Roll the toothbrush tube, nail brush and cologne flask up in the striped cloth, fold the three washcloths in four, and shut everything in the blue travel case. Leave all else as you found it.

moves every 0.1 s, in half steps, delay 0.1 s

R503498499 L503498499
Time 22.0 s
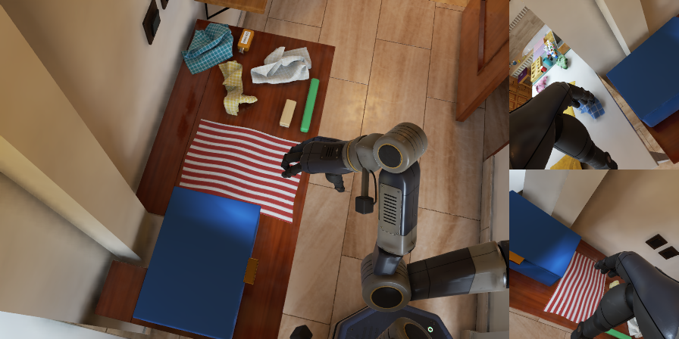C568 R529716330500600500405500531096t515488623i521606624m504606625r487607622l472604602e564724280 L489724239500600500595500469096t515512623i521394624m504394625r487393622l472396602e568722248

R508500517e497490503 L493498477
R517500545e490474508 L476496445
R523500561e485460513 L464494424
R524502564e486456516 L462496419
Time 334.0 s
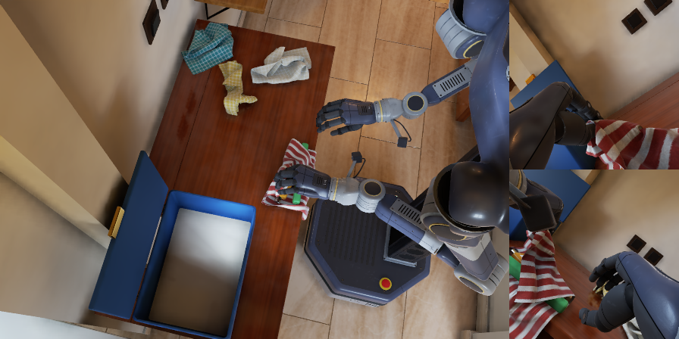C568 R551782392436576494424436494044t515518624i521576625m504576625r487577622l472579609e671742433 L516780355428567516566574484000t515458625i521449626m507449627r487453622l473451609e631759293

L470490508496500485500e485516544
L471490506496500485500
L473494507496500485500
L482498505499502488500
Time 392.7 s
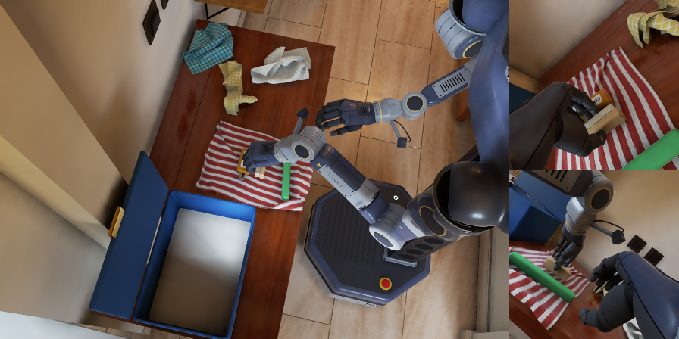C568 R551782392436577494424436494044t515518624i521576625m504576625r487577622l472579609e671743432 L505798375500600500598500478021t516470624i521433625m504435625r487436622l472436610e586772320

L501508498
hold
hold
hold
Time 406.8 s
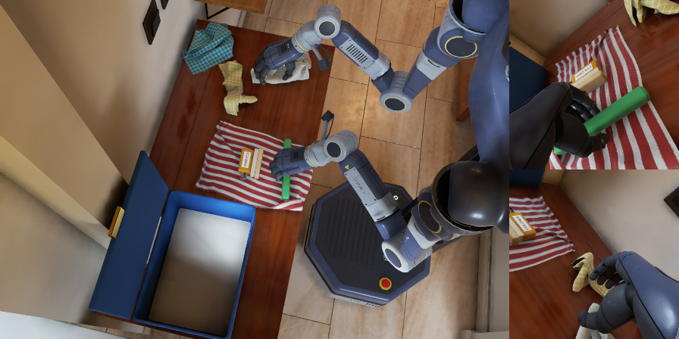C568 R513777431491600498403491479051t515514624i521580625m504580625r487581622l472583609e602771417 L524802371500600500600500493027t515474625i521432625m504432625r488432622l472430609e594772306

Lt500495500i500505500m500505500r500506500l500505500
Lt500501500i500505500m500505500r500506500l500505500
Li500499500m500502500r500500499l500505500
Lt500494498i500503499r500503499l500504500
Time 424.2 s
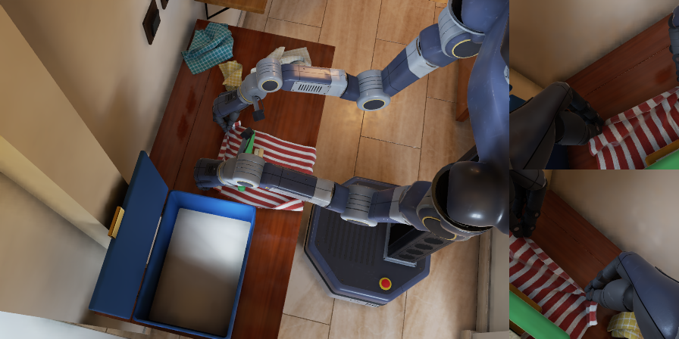C568 R480794400500599486400500498000t514546625i521553626m504551626r487547622l472549609e581764414 L471794362503599513598500478000t513458625i520449626m504448626r487453622l473451609e567765331

R527480495 L529480494
R528482495 L531482494
R529484494 L532484493
R532488493 L535486492
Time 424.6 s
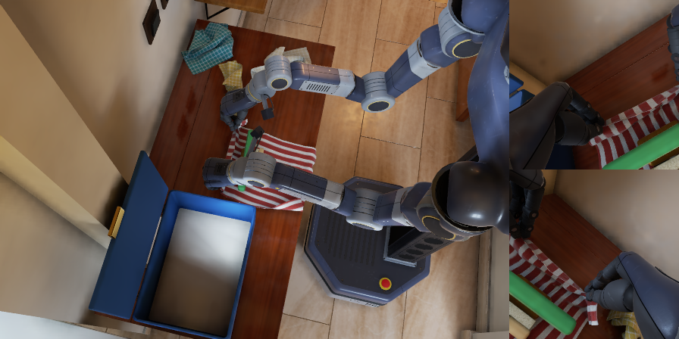C568 R486790399500599486400500498000t514546625i521553626m504551626r487547622l472549609e584766414 L477789361503599513598500478000t513459625i521450626m504448626r487453622l473451609e570767330

R536492492 L537492491
R539492491 L539494491
R536494492 L539494491
R534500493 L536500492501500498500
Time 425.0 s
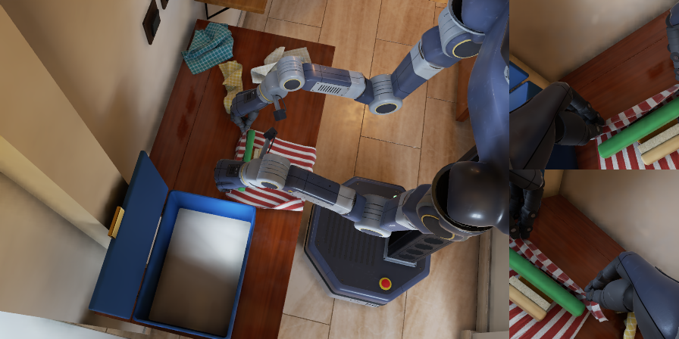C568 R494788397500599486400500498000t514546625i521553626m504551626r487547622l472549609e590768414 L485787359503599513598500478000t513459625i521450626m504448626r487453622l473451609e576769326

R531504494 L534506493
R529506494 L532508493
R529508494 L532508493
R527510493503498499500 L529510494
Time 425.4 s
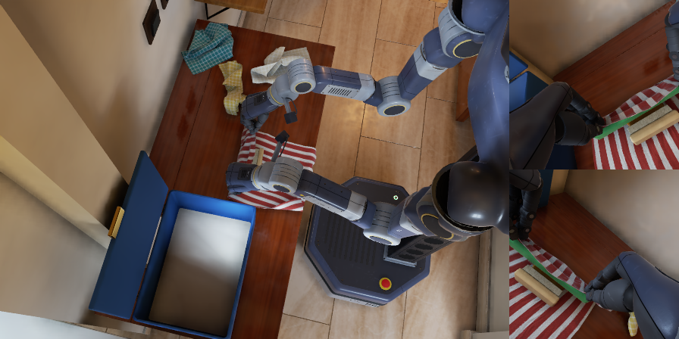C568 R500789395500599486400500498000t514546625i521553626m504551626r487547622l472549609e596770413 L493789357504599514598499478000t513459625i521450626m504448626r487453622l473451609e582771322

R527512495 L527512495
R527512495500500500500 L527514493
R522512495 L527514495
R515512496t502518493i499487495 L517510497t503481493i498511496m500506497
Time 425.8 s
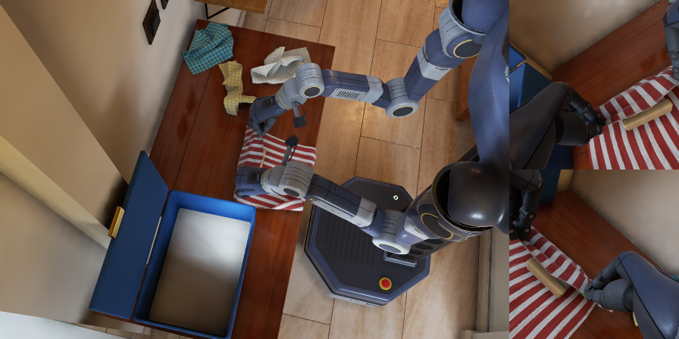C568 R506791394500599486400500498000t514546625i521553626m504551626r487547622l472549609e602771413 L498791356504599514598500478000t513459625i521450626m504448626r487453622l473451609e587772317

Rt503521491i499485494m500494497 Lt504478491i498512495
Rt503524490i499483494m500493497 Lt504480492
Rt503527488i498482493m500492496 Lt504482493i500511495
Rt503530486i495481492 Lt505479492i500513495
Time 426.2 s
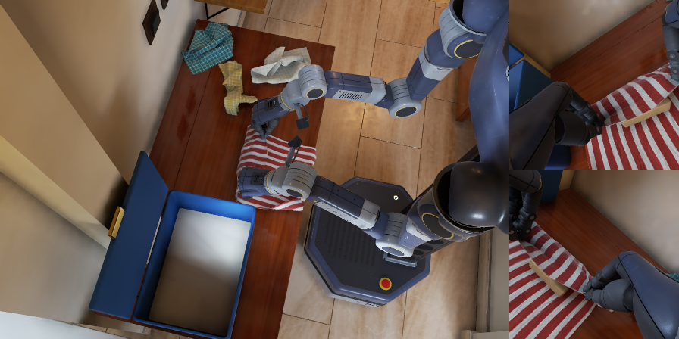C568 R507792393500599487400500498000t517546625i526552626m504549625r487547622l472549609e603772413 L500792356504599514598499478000t512458625i520449626m504448626r487453622l473451609e589772315

Rt503533483i494480491m501493496 L503500499
Rt504532484 Lt503483494i498510496m501505497
R502502501
Ri497478490
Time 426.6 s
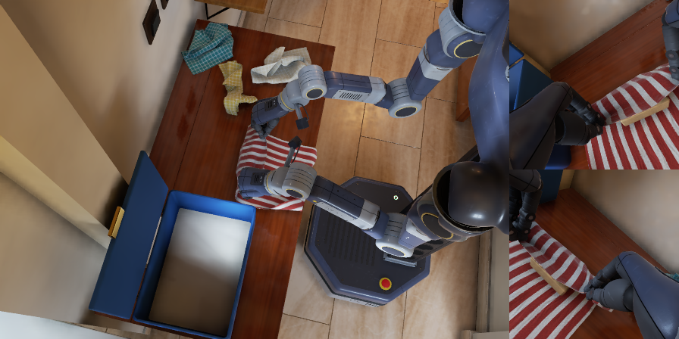C568 R507792393500599486400500498000t515548624i522553627m503550625r487547622l472549609e604772413 L500792356504599514598499478000t513459625i521451625m504448626r487453622l473451609e589772315

hold
Lm500505498
hold
hold
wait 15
